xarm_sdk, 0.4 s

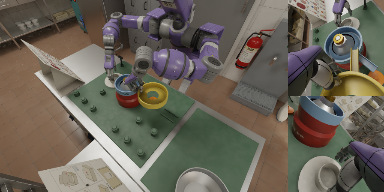R 489 -239 934, 1 1 -100, 82 57 1, 86, tips 15 -4 124, 23 97 125, 6 97 125, -10 40 66. L 558 81 1051, -8 28 -96, -27 92 29, 0, tips 15 -38 124, 24 -53 125, 6 -53 125, -10 -42 56. Base. Camera 892 434 1585, -46 -44 -77, -66 75 -4
right.set_servo_cartesian([489.0, -238.8, 933.9, 179.6, -0.1, 124.9])
right.set_gripper_position(764)
right.move_thumb(15.1, -4.1, 124.3)
right.move_index(23.3, 97.4, 125.0)
right.move_middle(6.5, 96.9, 125.0)
right.move_ring(-9.9, 40.4, 65.6)
left.set_servo_cartesian([558.0, 81.0, 1051.3, 163.0, 0.0, -163.4])
left.set_gripper_position(2)
left.move_thumb(14.9, -37.6, 123.9)
left.move_index(23.6, -52.7, 125.3)
left.move_middle(5.7, -53.0, 124.8)
left.move_ring(-10.2, -42.2, 55.9)
base.move(0.0, 0.0, 0.0)

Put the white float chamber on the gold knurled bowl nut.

right.set_servo_cartesian([488.9, -238.9, 933.8, 179.5, -0.1, 124.9])
right.set_gripper_position(758)
right.move_thumb(15.2, -3.6, 124.2)
right.move_index(23.2, 97.3, 125.0)
right.move_middle(6.4, 97.1, 125.0)
right.move_ring(-9.9, 40.4, 65.2)
left.set_servo_cartesian([549.5, -14.3, 1082.2, 162.3, 0.0, -168.6])
left.set_gripper_position(0)
left.move_thumb(17.0, -56.0, 116.7)
left.move_index(21.3, -43.0, 121.4)
left.move_middle(5.1, -45.3, 120.7)
left.move_ring(-10.2, -42.3, 55.8)
base.move(-0.1, 0.0, 0.0)
